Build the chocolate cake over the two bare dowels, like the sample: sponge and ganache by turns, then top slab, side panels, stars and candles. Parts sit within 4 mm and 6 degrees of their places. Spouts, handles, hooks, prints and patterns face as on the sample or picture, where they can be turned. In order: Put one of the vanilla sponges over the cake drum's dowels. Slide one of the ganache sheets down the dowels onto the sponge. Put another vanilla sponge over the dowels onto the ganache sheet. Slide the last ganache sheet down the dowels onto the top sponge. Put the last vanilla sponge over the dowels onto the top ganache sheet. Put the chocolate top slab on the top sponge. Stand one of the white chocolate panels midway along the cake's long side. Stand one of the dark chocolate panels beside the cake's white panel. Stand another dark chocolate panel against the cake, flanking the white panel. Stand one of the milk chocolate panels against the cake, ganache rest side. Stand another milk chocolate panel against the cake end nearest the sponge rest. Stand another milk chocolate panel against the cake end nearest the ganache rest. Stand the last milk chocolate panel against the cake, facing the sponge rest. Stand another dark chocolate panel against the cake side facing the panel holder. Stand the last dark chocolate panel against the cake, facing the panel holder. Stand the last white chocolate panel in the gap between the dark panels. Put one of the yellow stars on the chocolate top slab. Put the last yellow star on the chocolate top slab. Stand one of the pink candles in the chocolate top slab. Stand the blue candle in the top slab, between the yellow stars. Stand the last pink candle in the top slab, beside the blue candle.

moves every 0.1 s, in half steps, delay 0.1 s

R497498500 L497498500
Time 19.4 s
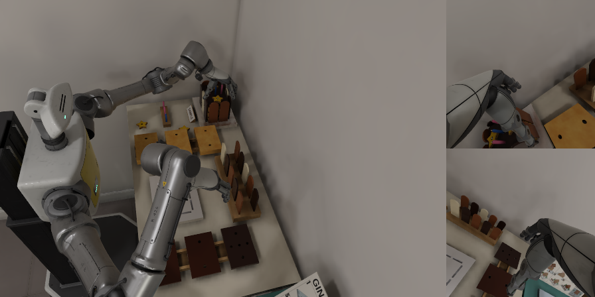C549 R501697375500600500598500521104t509490633i525612635m507613635r489613631e460682292 L513717511500600500402500479103t509510633i525388635m506387635r489387631e443729547

R497496500 L497496500
R497490500e504494502 L497492500e502494499
R498484501e504486502 L498484501e500486500
R497476502e504478502 L498476501e500478500
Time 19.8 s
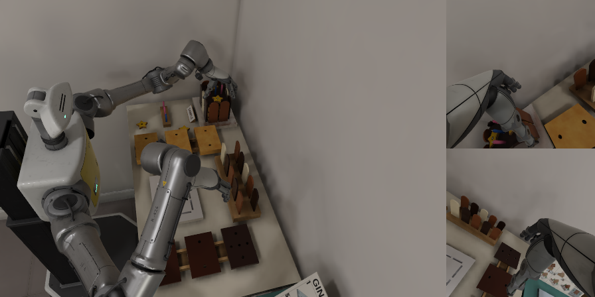C549 R501695375500600500598500521104t509490633i525612635m507613635r489613631e460681292 L513715511500600500402500479103t509510633i525388635m506387635r489387631e443728547

R496468501e504470502 L496468501e502472499
R497460500e503462500 L497460500e502464499
R497454500e504458502 L497454500e502458499
R497450500e505456504 L497448500e502452499
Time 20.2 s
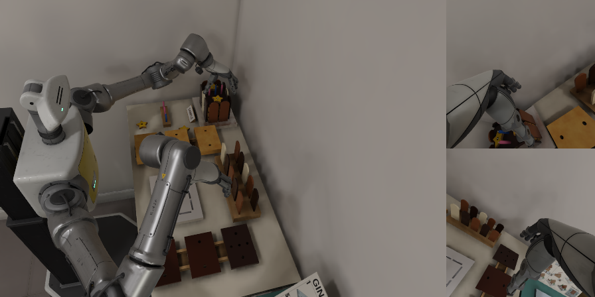C549 R501687375500600500598500521104t509490633i525612635m507613635r489613631e460673292 L513707511500600500402500479103t509510633i525388635m506387635r489387631e443720547

R498444501e506454505 L498444501e503448498
R498446501e506454505 L498446501e503452498
R496450501e505456504 L496450501e502454499
R496454501e504456502 L496454501e500456500
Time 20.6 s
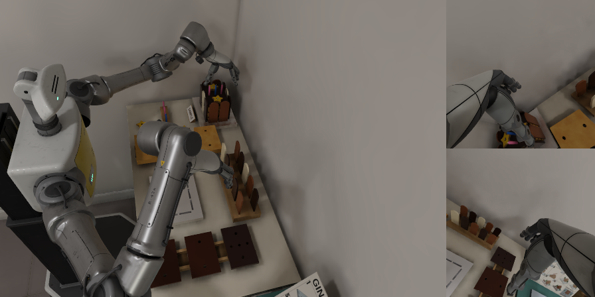C549 R501676375500600500598500521104t509490633i525612635m507613635r489613631e461663293 L513696511500600500402500479103t509510633i525388635m506387635r489387631e443709547

R496454501e501456502 L497456500e500458500
R498458501e501460502 L497458500e502462499
R498460501e504464502 L498460501e502464499
R497462500e504464502 L498460501e502464499
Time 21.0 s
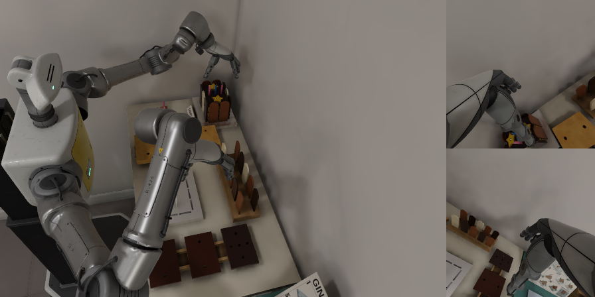C549 R501667375500600500598500521104t509490633i525612635m507613635r489613631e460654293 L513687511500600500402500479103t509510633i525388635m506387635r489387631e443700547

R497462500e504464502 L497460500e502462499
R497460500e504464502 L496460501e502462499
R496458501e504464502 L496460501e502462499
R496462501e504464502 L497462500e502466499
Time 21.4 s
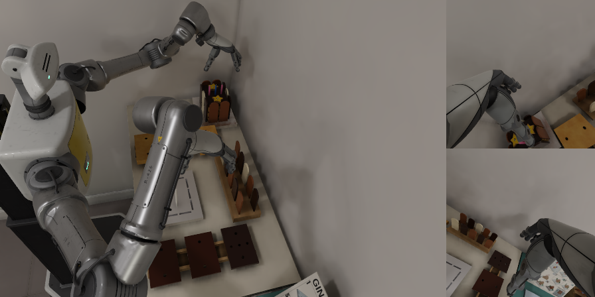C549 R501659375500600500598500521104t509490633i525612635m507613635r489613631e460646293 L513679511500600500402500479103t509510633i525388635m506387635r489387631e443692547

R498462501e504464502 L497462500e502464499
R498460501e504464502 L498460501e502462499
R496462501e504464502 L498462501e500464500
R496460501e504462502 L496460501e502462499
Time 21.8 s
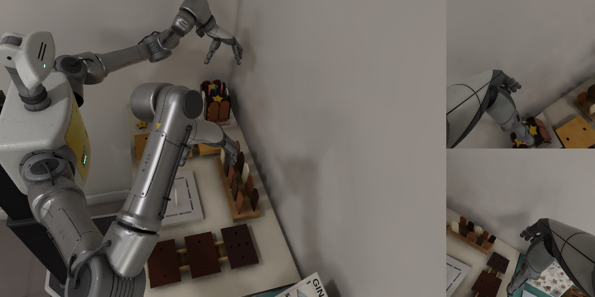C549 R501651375500600500598500521104t509490633i525612635m507613635r489613631e460638293 L513671511500600500402500479103t509510633i525388635m506387635r489387631e443684547

R497458500e504462502 L496458501e502462499
R497458500e504462502 L497458500e502462499
R497460500e504462502 L497460500e502462499
R498458501e505460504 L497458500e502460499
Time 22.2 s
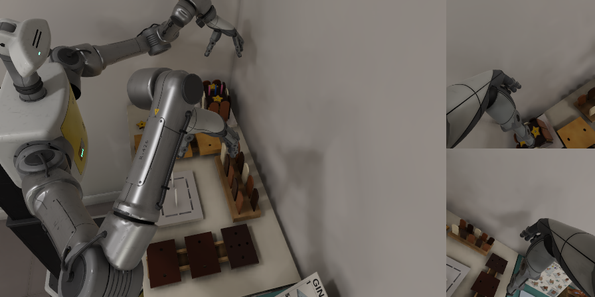C549 R501643375500600500598500521104t509490633i525612635m507613635r489613631e460629293 L513662511500600500402500479103t509510633i525388635m506387635r489387631e443676547

R497458502e504460502 L498458501e502460499
R496458501e504460502 L497458502e502460499
R496458501e504460502 L496458501e502460499
R497456500e504460502 L497456500e502460499
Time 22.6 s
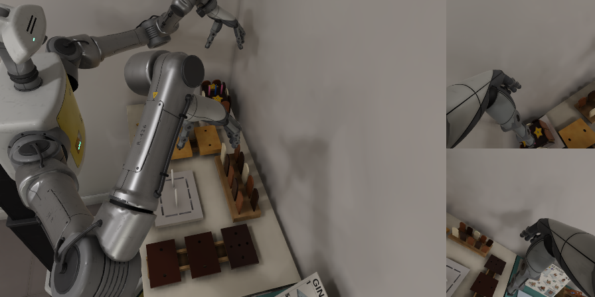C549 R501634375500600500598500521104t509490633i525612635m507613635r489613631e460620293 L513654511500600500402500479103t509510633i525388635m506387635r489387631e443667547

R497456500e505460504 L497456500e502458499
R497456500e504460502 L497456500e502458499
R496458501e504460502 L496458501e502460499
R496458501e504460502 L496458501e502460499
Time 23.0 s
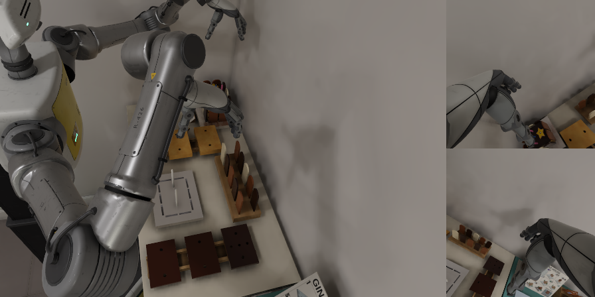C549 R501625375500600500598500521104t509490633i525612635m507613635r489613631e460611293 L513645511500600500402500479103t509510633i525388635m506387635r489387631e443658547

R497454502e505460504 L496456501e502458499
R498458501e505462504 L497458500e502462499
R497464500e504464502 L498464501e502464499
R497470500e502466499 L498468501e497468500
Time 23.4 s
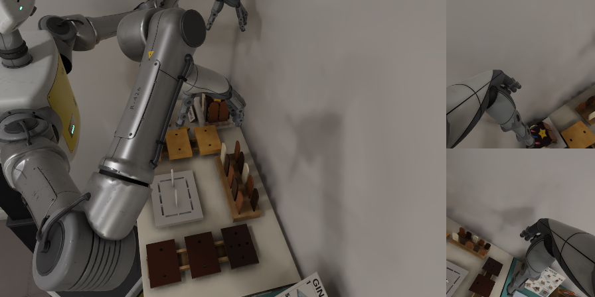C549 R501617375500600500598500521104t509490633i525612635m507613635r489613631e460603293 L513636511500600500402500479103t509510633i525388635m506387635r489387631e443649547

R496474501e502470499 L496474501e497474500
R496482501e503482500 L496484501e500484500
R496490501 L497492500
hold
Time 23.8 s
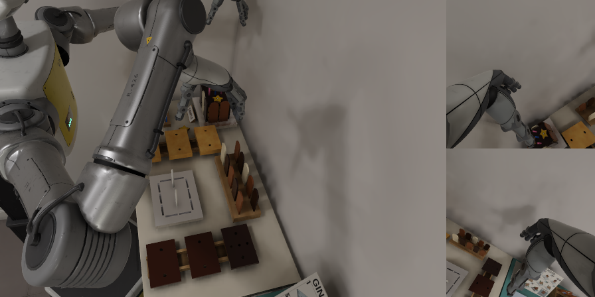C549 R500613375500600500598500521104t509490633i525612635m507613635r489613631e460599292 L513633511500600500402500479103t509510633i525388635m506387635r489387631e443646547

R498496501
hold
hold
hold
B498496502
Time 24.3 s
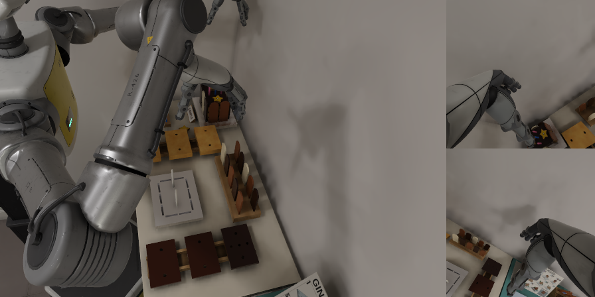C549 R501613375500600500598500521104t509490633i525612635m507613635r489613631e460599292 L513633511500600500402500479103t509510633i525388635m506387635r489387631e443646547

B494487508
B488475516
B482463523
B478454528
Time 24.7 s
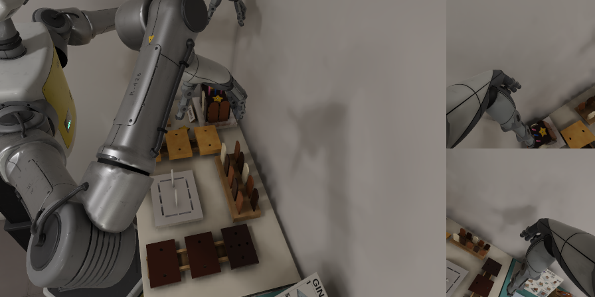C549 R500613374500600499597501525104t509490633i525612635m507613635r489613631e462598286 L509634510500600499403499475103t509510633i525388635m506387635r489387631e435645540

B475447532
B474443535
B473441536
L502502506 B474443535
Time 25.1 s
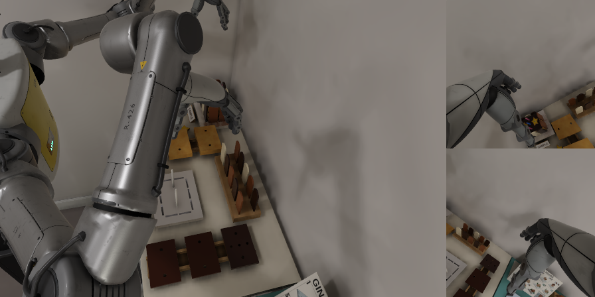C549 R498613359500600500594500534104t509490633i525612635m507613635r489613631e470599270 L493632495500600500406500466103t509510633i525388635m506387635r489387631e417646520

B477449532
B480456528
B483465522
B488476515
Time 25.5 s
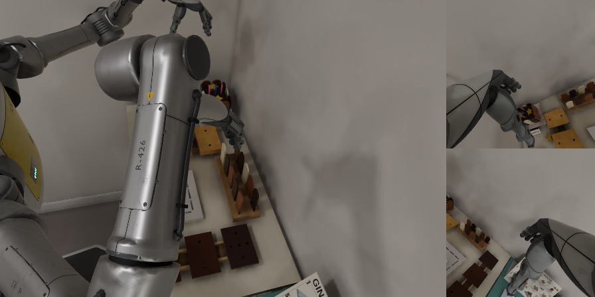C549 R499613348500600500591500542104t509490633i525612635m507613635r489613631e478599259 L481632483500600500409500458103t509510633i525388635m506387635r489387631e404646503

B494488508
hold
hold
hold
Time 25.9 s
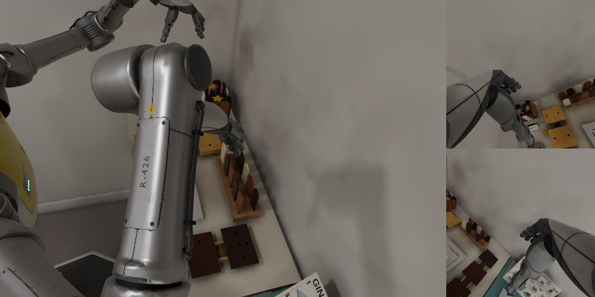C549 R499613347500600500590500544104t509490633i525612635m507613635r489613631e479598258 L478633481500600500410500456103t509510633i525388635m506387635r489387631e401646500

hold
hold
hold
hold
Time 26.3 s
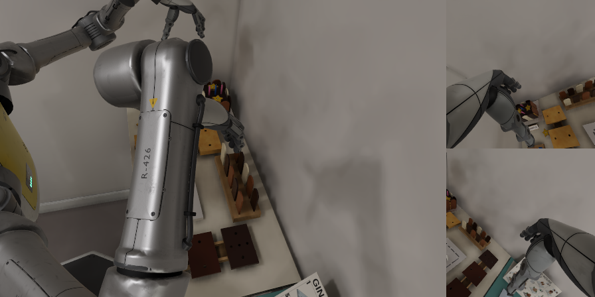C549 R498613347500600500590500544104t509490633i525612635m507613635r489613631e479598257 L478633482500600500410500456103t509510633i525388635m506387635r489387631e401645500

hold
hold
hold
hold
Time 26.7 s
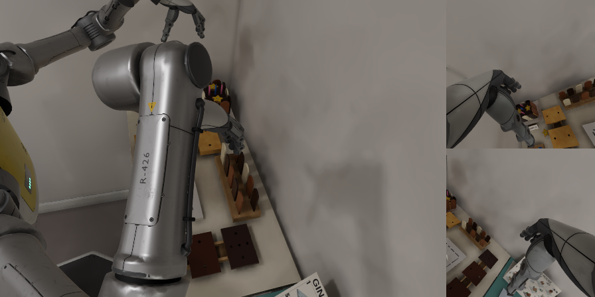C549 R499613347500600500590500544104t509490633i525612635m507613635r489613631e479599257 L479633482500600500410500456103t509510633i525388635m506387635r489387631e402645500

R494504502501500502500
R491516511506500508500
R490534527512502516500
R484550540514504524500e516522508
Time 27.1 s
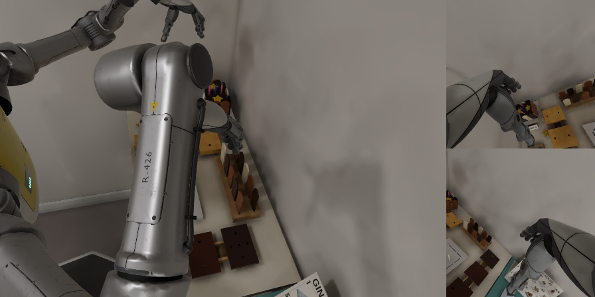C549 R497615349496600503590503544104t509490633i525612635m507613635r489613631e480600258 L478633481500600500410500456103t509510633i525388635m506387635r489387631e401645500

R478566552519504533500e517526510
R467578560526508543500e520538511
R456588566528514554500e523550508
R445592568530522567500e524560510
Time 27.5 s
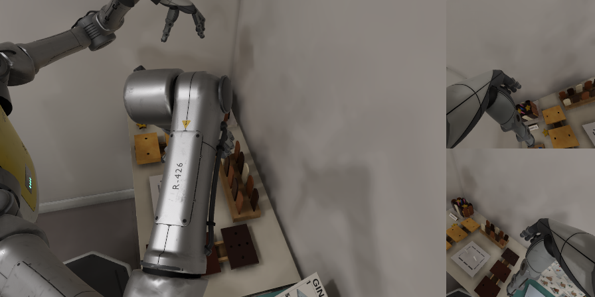C549 R491630361470594518589521541104t509490633i525612635m507613635r489613631e484608259 L478633482500600500410500456103t509510633i525388635m506387635r489387631e401645500

R436592572531530579500e524570510
R430592574532538590500e520580508
R430586571527548601500e517592503
R436580565522560614500e509600499
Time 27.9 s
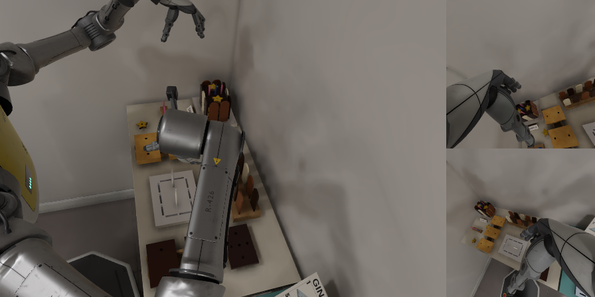C549 R477648378431556547572563530104t509490633i525612635m507613635r489613631e488623261 L478633482500600500410500456103t509510633i525388635m506387635r489387631e402645500

R449578560514570624500e500604493
R465582551505576636500e490614490
R488590545497584644500e482622488
R510592539493590647500
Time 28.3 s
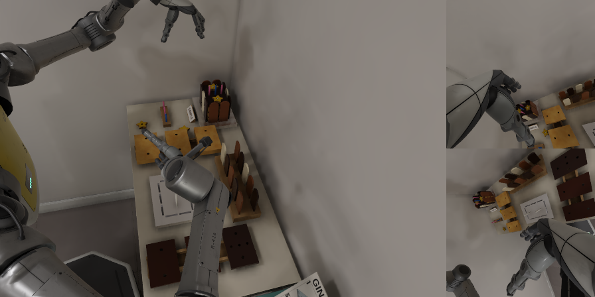C549 R468663392447488584502599515104t509490633i525612635m507613635r489613631e486646259 L478633482500600500410500456103t509510633i525388635m506387635r489387631e402645500

R527592532493592642500
R544580525495592636500
R558572516502590628500
R562572501509588624500e444620508
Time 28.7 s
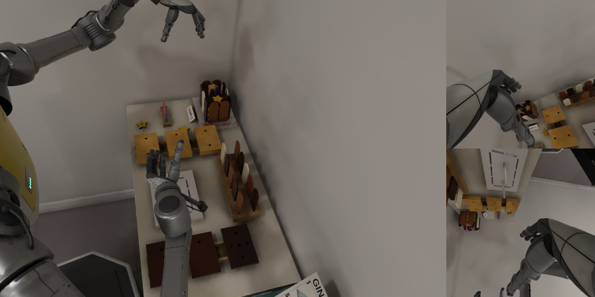C549 R480680399531479593429560537104t509490633i525612635m507613635r489613631e478670258 L478633482500600500410500456103t509510633i525388635m506387635r489387631e401645500

R558580481513588623500e437612508
R548586464518588619500e431604510
R531598451520588615500e424600510
R515604438521588610500e418592512
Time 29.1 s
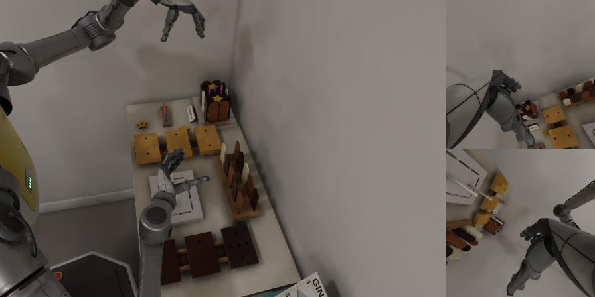C549 R494700393580527554446491584104t509490633i525612635m506613635r489613631e464692260 L478633482500600500410500456103t509510633i525388635m506387635r489387631e402646500

R498606431523588602500e414582509
R483606427522586594500e412574511
R470600426521584585500e413564512
R460590426519580575500e418554512
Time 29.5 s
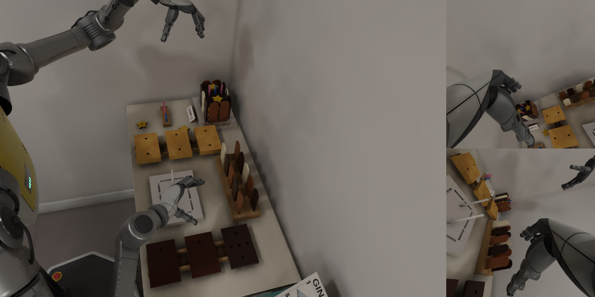C549 R492725377561577516523463590104t509490633i525612635m506613635r489613631e445707261 L478633482500600500410500456103t509510633i525388635m506387635r489387631e402646500

R452582429514576566500e422546514
R448570434510572556500e429540514
R447558442506564547500e437532515
R451548449505556538500e446526514
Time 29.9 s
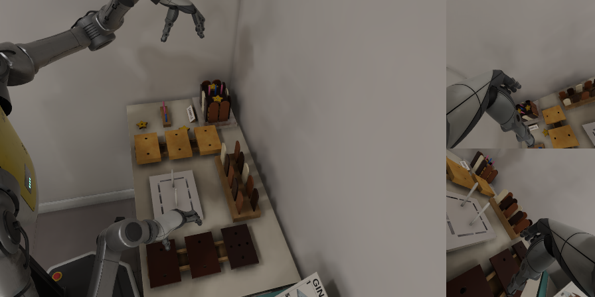C549 R481742363524597502578479559104t509490633i525612635m506613635r489613631e429715262 L478633482500600500410500456103t509510633i525388635m506387635r489387631e402645500

R457538457503546532500e455520512
R464528467500536524500e466514511
R473518475500526517500e477510509
R484510484499516508500e487506506
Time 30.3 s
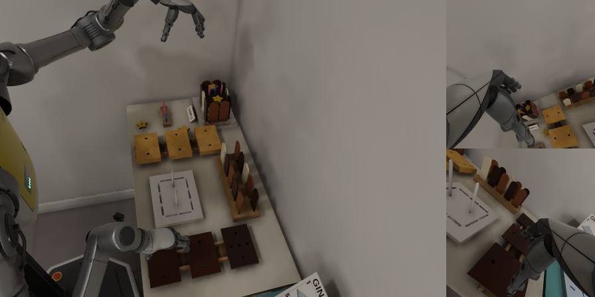C549 R471750354503600500595497531104t509490633i525612635m506613635r489613631e421718263 L478633482500600500410500456103t509510633i525388635m506387635r489387631e402645500

R493504493
R496500498498502501500
hold
hold
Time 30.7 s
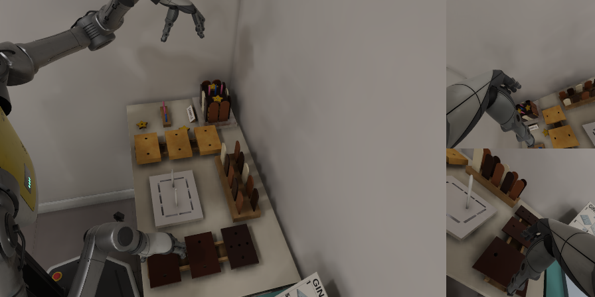C549 R470751353500600500596500526104t509490633i525612635m506613635r489613631e420719264 L478633482500600500410500456103t509510633i525388635m506387635r489387631e402646500

hold
hold
R499498498
R498496497
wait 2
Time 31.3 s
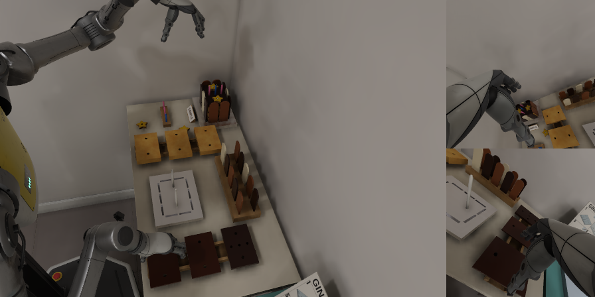C549 R470751353500600500596500526104t509490633i525612635m506613635r489613631e420719263 L478633482500600500410500456103t509510633i525388635m506387635r489387631e402645500

R499500498
hold
Lt500501500i500499500
Lt499506498i500492497m500496498r500499499
Lt498516492i500481489m500486492r500491495
Lt497523486i500474481m500478485r500485490
Lt498523484i500480483m500479484r500477484
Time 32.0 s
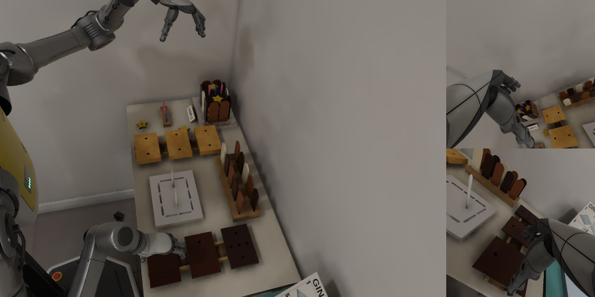C549 R470751353500600500596500526104t509490633i525612635m506613635r489613631e420719263 L478633482500600500410500456103t507520629i525375629m507379630r489382628e402645500

Li500490490m500483485r500479483
Li500494494m500491492
Li500497496m500495495r500493493
hold
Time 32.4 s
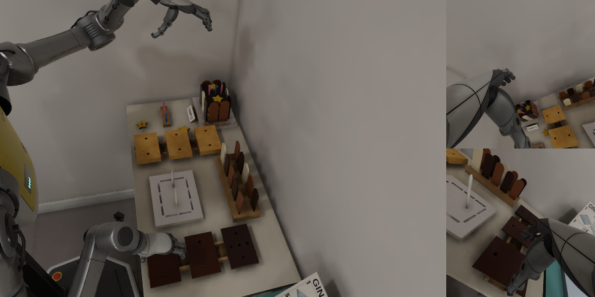C549 R470751353500600500596500526104t509490633i525612635m506613635r489613631e420719263 L478633482500600500410500456103t506539615i525359614m507358614r489358610e402645500

hold
Rr500495501
Rr499471498
Ri501500500r499437474
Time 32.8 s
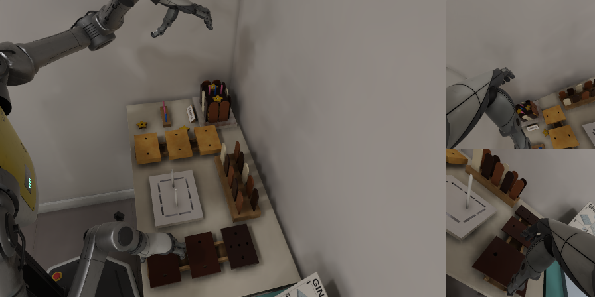C549 R470751353500600500596500526104t509490633i525612635m506613635r488603632e420719263 L478633482500600500410500456103t506539615i525358612m507357612r488357608e402645500

Rr501439447
Rr505466447
hold
Rr499499489
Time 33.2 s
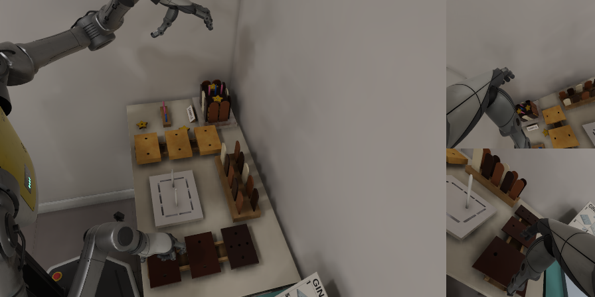C549 R470751353500600500596500526104t509490633i526612635m506613635r489544576e420719263 L478633482500600500410500456103t506539615i525358612m507357612r488357608e402645500

Rr500499495
L496502498t500499501i500502503m500503503r500503503
L492514499t501495503i500506506m500507506r500507506e481496511
L486532500t501492507i500509509m500510509r500510509e454494525
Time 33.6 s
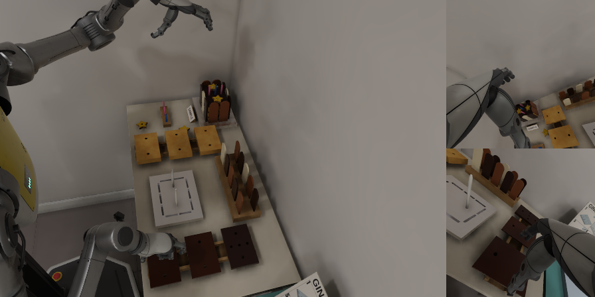C549 R470751353500600500596500526104t509490633i526612635m506613635r489543571e420719263 L478634482500600500410500456103t506538616i525360615m507360615r489360611e400645501

L477556502500502500500t501489509i500511509m500511509r500511510e425496536
L470580502500504500500t501488508i500511509m500511509r500511509e406496540
R497498500 L464596501499504498500t501489506i500511509m500511509r500511508e404504534
L464604498499506498500t501491504i500511508m500511508r500511508e419530520
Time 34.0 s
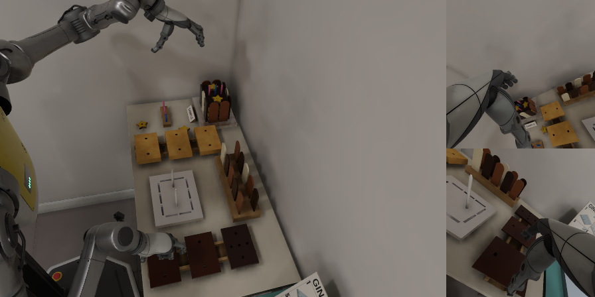C549 R470751353500600500596500526104t509490633i526612635m506613635r489543571e420719263 L473650482500600501409500458103t507524626i525373626m507374627r489374623e382645509

L465604495497506500500i500506503m500505503r500505503
L467604494498506501500t501497501i500506503m500505503r500505503
L468606493500506500500t500499500i500501500m500501500
L468604493500506500500t499503499i500504502m500502501e449572490
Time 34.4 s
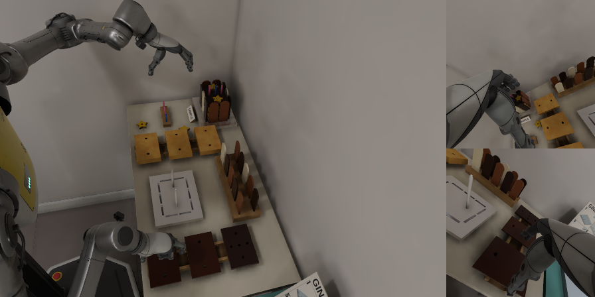C549 R470751353500600500596500526104t509490633i526612635m506613635r489543571e420719263 L466673481500600500407500462103t508518629i525381631m507381632r489381628e368656510

L465604493500506500500t499505497i500500501r500500501e448572485
L464604491500506500500t500501499i500501501m500501501r500500501
L463602489500506500500
L462602488500506500500t500496502r500501500
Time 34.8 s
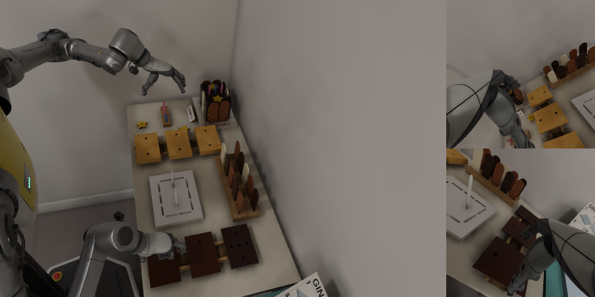C549 R470751353500600500596500526104t509490633i526612635m506613635r489543571e420719263 L459695480500600500406500466103t508520628i525383632m507382632r489381629e356670506

L461602486500506500500t500496502
L458600486500506500500t500495502i500502501m500501501
L456600487500506500500t500499501i500499500m500500501
L455600485500506500500t500499501i500499500m499500500
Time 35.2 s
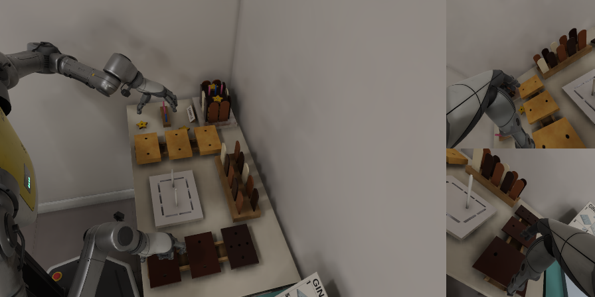C549 R470751353500600500596500526104t509490633i526612635m506613635r489543571e420719263 L450717478500600500404500471103t508515630i525383633m507382633r489382629e343680501

L455600485500504500500m500500499
L458598488500504500500
L460592492500506500500i500501500
L465576493
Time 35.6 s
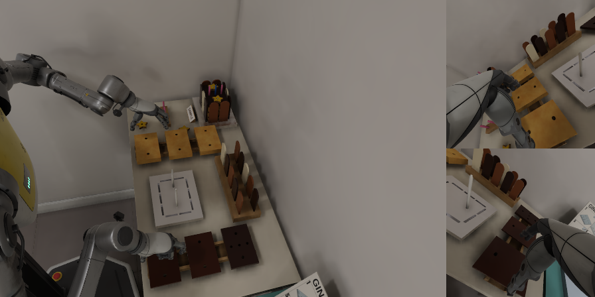C549 R470751353500600500596500526104t509490633i526612635m506613635r489543571e420719263 L441738475500600499403500475103t508515630i525382632m506383632r489382629e332688494

L475552496
L487530495e489508491
L493512497
hold
